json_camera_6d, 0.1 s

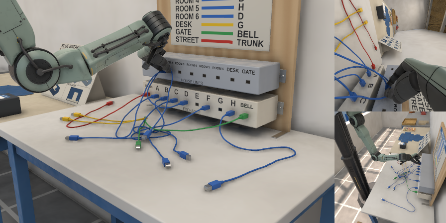R -11 -148 1211, 50 46 73, -69 -30 66, 0, tips 18 42 149, 22 68 151, 8 54 76, -14 52 67. Base. Camera 366, -2 -96 -27
{"arm": {"position": [-0.011, -0.148, 1.211], "rotation": [-0.519, 0.839, -0.165, -0.691, -0.298, 0.658], "gripper": 0.000, "thumb": [0.018, 0.042, 0.149], "index": [0.022, 0.068, 0.151], "middle": [0.008, 0.054, 0.076], "ring": [-0.014, 0.052, 0.067]}, "base": [0.000, 0.000, 0.000]}

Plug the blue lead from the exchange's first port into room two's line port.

{"arm": {"position": [-0.010, -0.149, 1.212], "rotation": [-0.517, 0.841, -0.162, -0.690, -0.298, 0.660], "gripper": 0.000, "thumb": [0.023, 0.076, 0.134], "index": [0.029, 0.034, 0.134], "middle": [0.008, 0.053, 0.076], "ring": [-0.014, 0.051, 0.069]}, "base": [0.000, 0.000, 0.000]}
